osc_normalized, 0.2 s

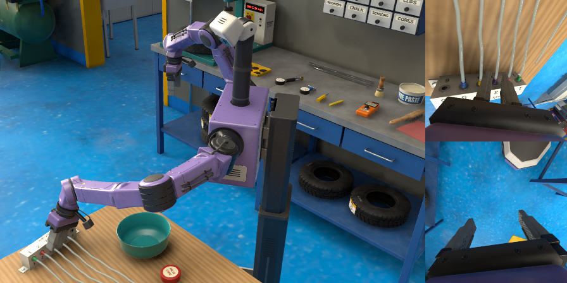R 401 -407 1057, 0 0 -100, 0 100 0, 94. L 564 463 855, 30 24 -92, 34 88 34, 23. Base. Camera -141 1558 1951, 16 -85 -50, -98 -20 3

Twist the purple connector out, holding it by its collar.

[0.000, 0.000, 0.000, 0.000, 0.000, 0.000, -1.00, 0.002, 0.002, -0.009, 0.000, 0.000, 0.000, 0.51, 0.000, 0.000, 0.000]
